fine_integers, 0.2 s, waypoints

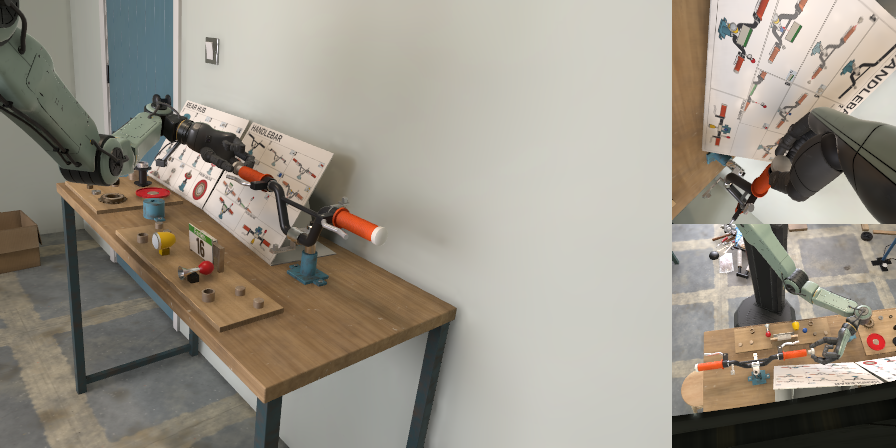R 412 510 193, 50 -84 -18, 83 53 -17, 24, tips 21 32 148, 30 75 150, 7 76 149, -13 52 67. Base. Camera 455 -723 498, 17 93 -33, 98 -14 11
41243,50987,19304,7682,16676,-8658,2411,2119,3236,14837,3021,7541,14974,689,7573,14907,-1339,5157,6738,0,0,0

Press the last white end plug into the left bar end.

41094,50801,19157,7648,16656,-8673,909,2358,6455,13729,2783,5843,14388,674,6054,14239,-1334,5072,6794,6,0,-6
